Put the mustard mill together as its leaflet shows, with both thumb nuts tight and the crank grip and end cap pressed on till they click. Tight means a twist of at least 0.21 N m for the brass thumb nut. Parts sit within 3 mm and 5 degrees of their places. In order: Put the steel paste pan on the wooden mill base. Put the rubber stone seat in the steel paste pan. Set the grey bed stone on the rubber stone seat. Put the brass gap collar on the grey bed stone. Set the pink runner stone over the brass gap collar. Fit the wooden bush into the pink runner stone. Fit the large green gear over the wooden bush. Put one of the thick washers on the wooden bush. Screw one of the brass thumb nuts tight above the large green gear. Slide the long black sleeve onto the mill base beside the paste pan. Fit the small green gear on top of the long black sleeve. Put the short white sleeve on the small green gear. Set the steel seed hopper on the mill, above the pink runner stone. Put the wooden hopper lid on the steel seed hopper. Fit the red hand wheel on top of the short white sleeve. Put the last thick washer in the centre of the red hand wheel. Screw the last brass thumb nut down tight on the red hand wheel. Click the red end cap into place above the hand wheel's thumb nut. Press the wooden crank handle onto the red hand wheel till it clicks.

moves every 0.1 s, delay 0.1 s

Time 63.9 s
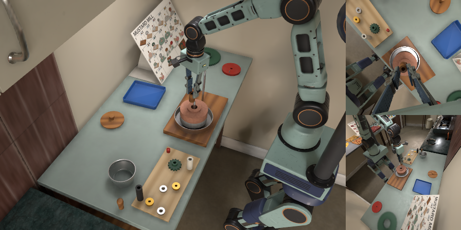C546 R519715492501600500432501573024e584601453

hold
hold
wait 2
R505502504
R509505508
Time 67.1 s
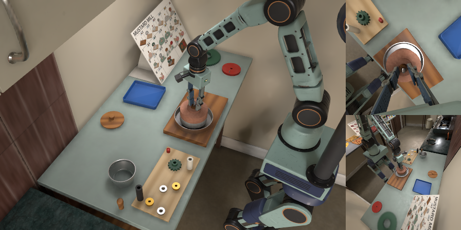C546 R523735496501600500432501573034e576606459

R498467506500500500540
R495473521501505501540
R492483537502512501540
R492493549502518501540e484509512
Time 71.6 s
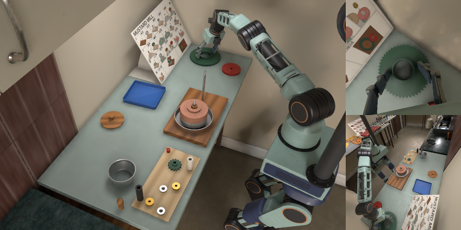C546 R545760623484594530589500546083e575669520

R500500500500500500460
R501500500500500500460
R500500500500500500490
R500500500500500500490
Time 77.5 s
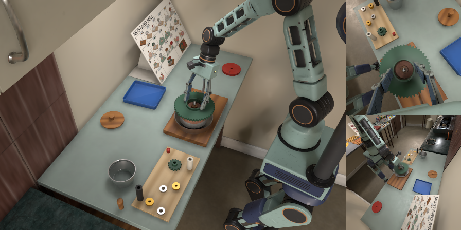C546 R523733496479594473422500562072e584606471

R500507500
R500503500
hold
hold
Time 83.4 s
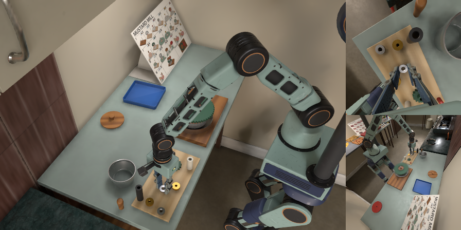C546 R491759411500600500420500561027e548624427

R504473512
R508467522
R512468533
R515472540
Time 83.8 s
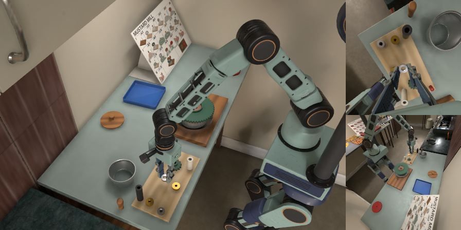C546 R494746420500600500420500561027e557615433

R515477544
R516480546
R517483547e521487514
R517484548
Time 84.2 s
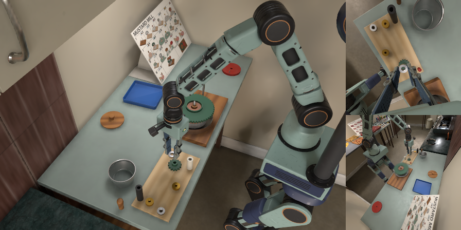C546 R501737440500600499420500561027e567608442

R516485547
R516486548
R517488548
R517488548501500500500
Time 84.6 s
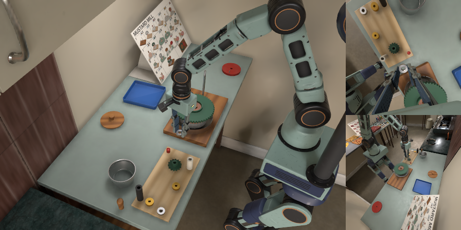C546 R509731461500600499420500561027e575604448

R517488548
R517488547
R516488546
R516488544
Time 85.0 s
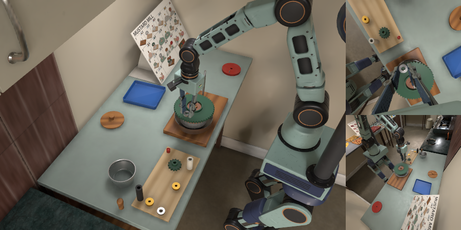C546 R516725481500600499420500561027e581603454

R512491534
R507494521
R503497510
R501499504
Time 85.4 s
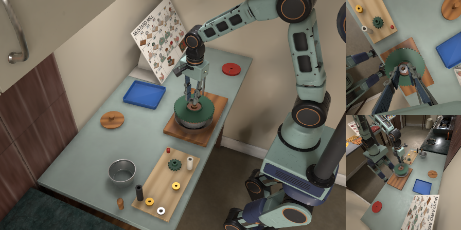C546 R519722492500600500420500561027e583603456

hold
hold
R500500500
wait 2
R504502504
R507504508
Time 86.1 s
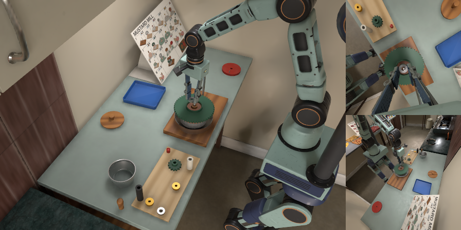C546 R520723492500600500420500561027e583603456

R508506510
R507508508
R504509504
R501510501
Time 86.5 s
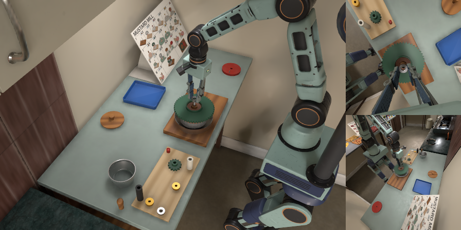C546 R523726496500600500420500561027e582603458

R500512500
R500515500
R500514500
R500511500
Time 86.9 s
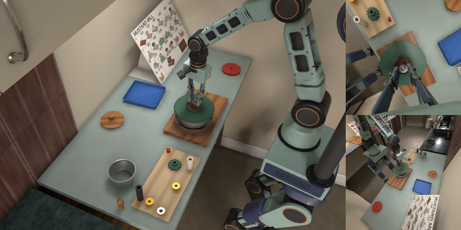C546 R523731496500600500420500561027e579605460

hold
R500502500
hold
hold
R500501500500500500511
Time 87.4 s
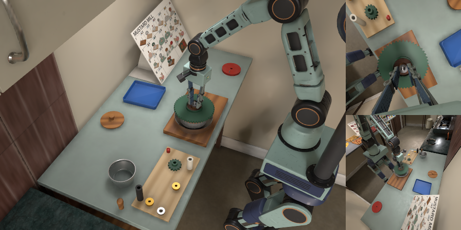C546 R523733496500600500420500561027e578605460

hold
hold
hold
hold
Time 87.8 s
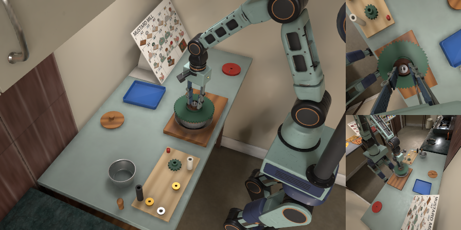C546 R523733496500600500420500561037e578605460

hold
R500493499
R497486496500499500509
R490483485500495500500
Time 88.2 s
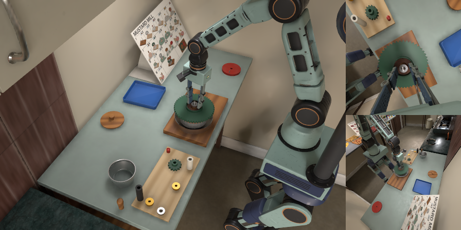C546 R522730495500600500420500560041e580604459

R482484473500491500500
R476489462501487500500
R473493455500483499500
R474497453500481499500
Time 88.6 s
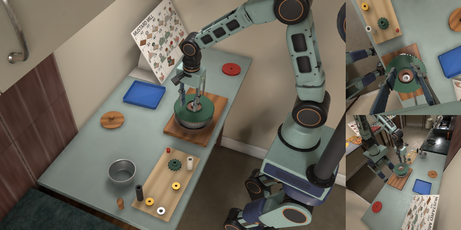C546 R513725480500600501410500544047e579603455

R476500452500480500500
R478502451499480501500e489503488
R478502450499480501500
R478503450500481500500
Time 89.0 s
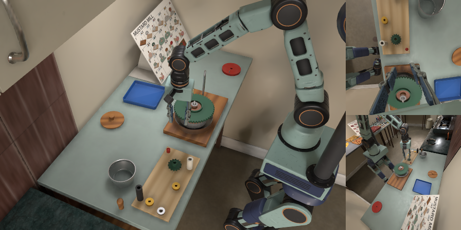C546 R503726459500600500401500515047e574605449

R480505449500480500500
R481506450499480500500
R482506451499481500500
R481507451499481501500
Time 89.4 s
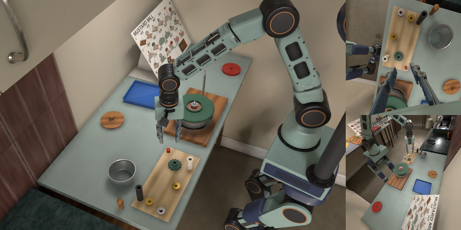C546 R495728437501600501401501485047e566609445

R481508449499481501500
R482509450500481501500
R482511451500481501500
R481513451499481500500
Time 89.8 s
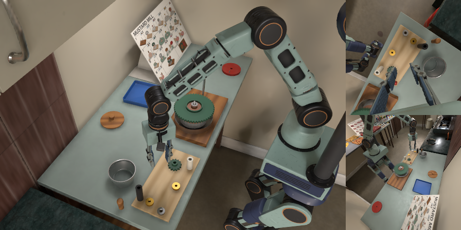C546 R487732415500600501410501457047e557615439

R481515452499482500500
R484518461500487501500
R488520469500492501500
R493520483499496501500e489513488
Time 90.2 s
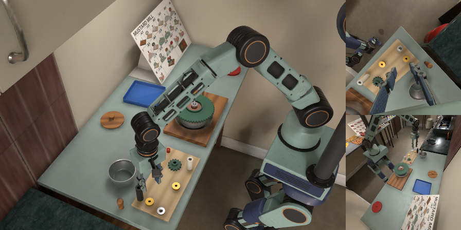C546 R480740397501600501421501439047e547625432

R497518495
R500511501
R500505502
hold
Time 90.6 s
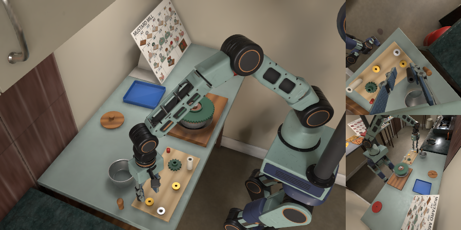C546 R479745396500600500421500438047e545627430

hold
hold
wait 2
R500508501
R501517502
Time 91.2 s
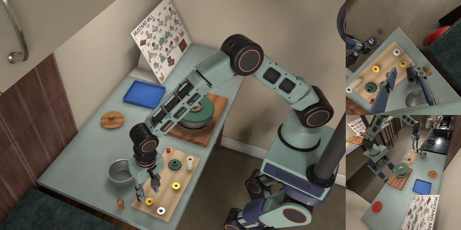C546 R479746396500600500421500439047e545628430

R501527501
R500530500
R500526500
R500517500
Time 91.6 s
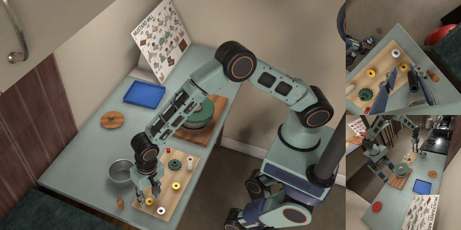C546 R479758397500600500421500439047e540633429

R501509500
hold
R500501500
R500500500500500500460
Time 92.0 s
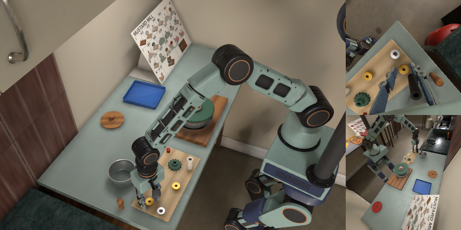C546 R479760397500600500421500439047e540635429

R500500500500500500460
R500500500500500500460
R500500500500500500466
hold
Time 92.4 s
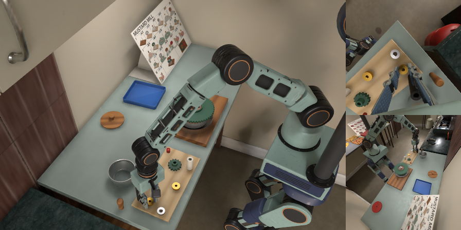C546 R479760397500600500421500439029e540635429

hold
hold
hold
R500492500
R501482500
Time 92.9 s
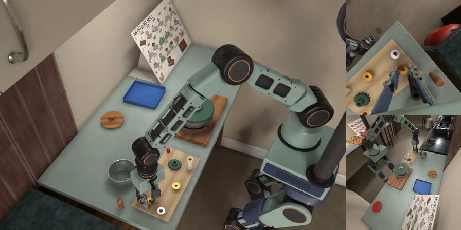C546 R479759397500600500421500439028e540634429

R508469503
R516461508
R525461515500502500500
R531467522500503499500
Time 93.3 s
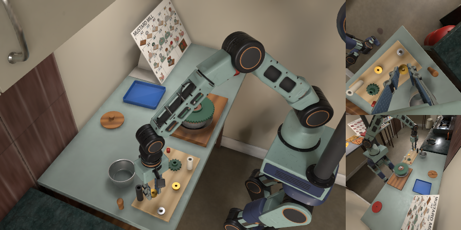C546 R486744400499600500420499439028e550622433

R533475530500503499500
R531479536501503499500
R529483541501504499500
R524486544500504499500
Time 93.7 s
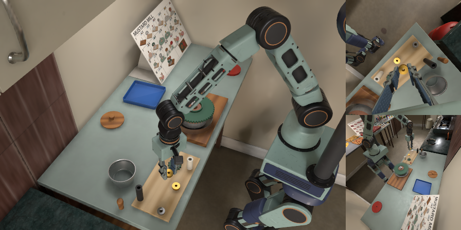C546 R499734415499600500417499444028e564610440

R520489547500504499500
R518491549500504498500
R516492550501504499500
R515492550501504499500
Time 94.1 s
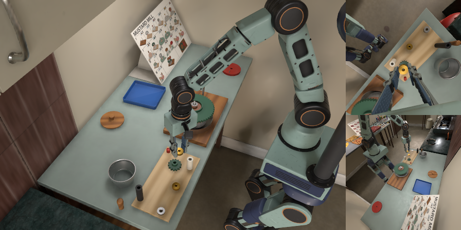C546 R507730436499600500414499449028e575604447

R514493550501504499500e516494508
R512494551500504500500e513496508
R512494552500504500500
R512494552501504500500
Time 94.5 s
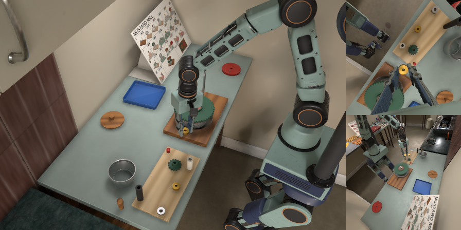C546 R513727459500600499411499454028e581602452

R512494551501504499500
R513494550501504499500
R514493548501503500500
R515493545501503500500
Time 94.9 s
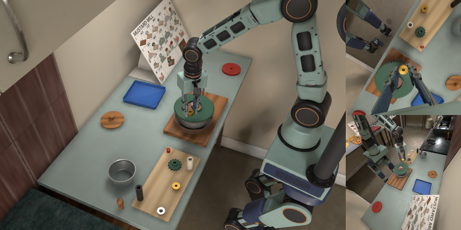C546 R519724480500600500409500459028e585602457

R512494533
R508496520
R505497510501501500500
R502499504
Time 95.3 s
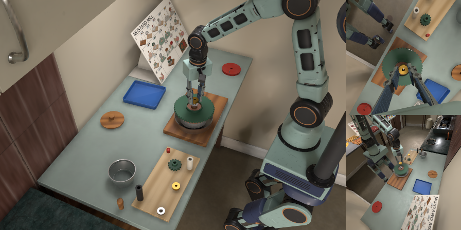C546 R523722491500600500408500461028e587602459

hold
hold
hold
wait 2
R500502506
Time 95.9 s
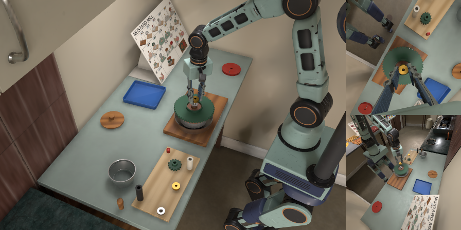C546 R523723491500600500408500461028e587602459

R500504512
R500507512
R500509509
R500511504
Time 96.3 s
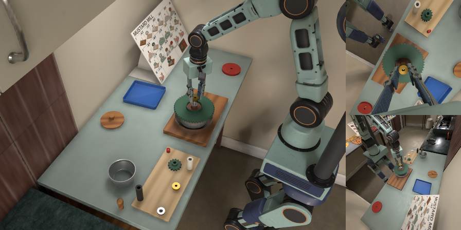C546 R523725495500600500408500461028e585603462

R500511502
R500510500
R500509500
R500506500
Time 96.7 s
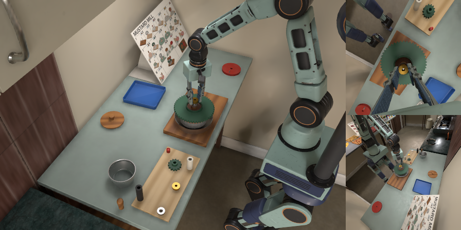C546 R523729496500600500408500461028e583604463

R500502500
hold
hold
R500501500500523500500
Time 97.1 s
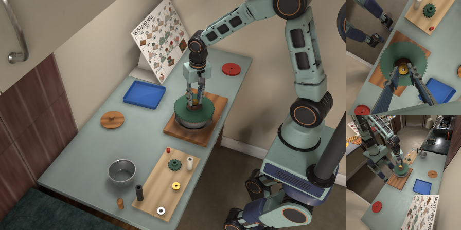C546 R523730496500600500408500461028e582604464

R500501500500547500500
R500501500500556500500
R500501500499557501500
R500501500499557501500
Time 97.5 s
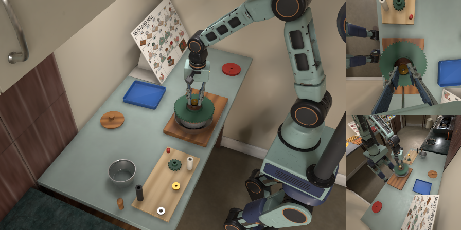C546 R523730496500600500407500535028e580604461

R500501500500557500500
R500501500500557500500
R500501500499556501500e493501489
R500501500499557501500
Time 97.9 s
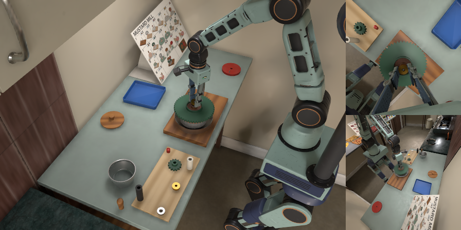C546 R523730496499600500465500594028e578604457

R500501500500557500500
R500501500500556500500
R500501500499555500500
R500501500499556500500
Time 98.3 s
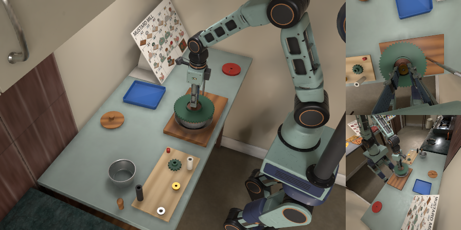C546 R523731496500600501548500588028e575605453

R500501500499556501500
R500501500499556501500
R500501501500555501500
R500501500500555501500
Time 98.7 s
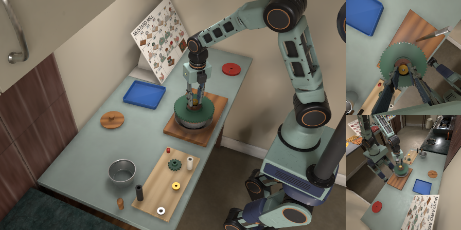C546 R523731496500600501598500522028e573606449

R500501501500556501500
R500501501500557501500e489504487
R500501501500556501500
R500501500500557501500
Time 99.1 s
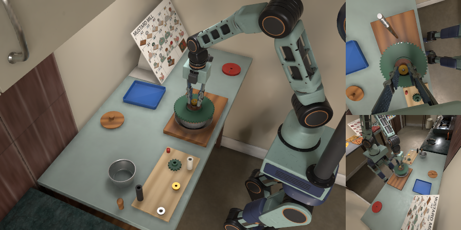C546 R522731496500600500581500441028e569607443

R500501500500556501500
R501501500500557501500
R501501500500552500500
R500501500500532500500
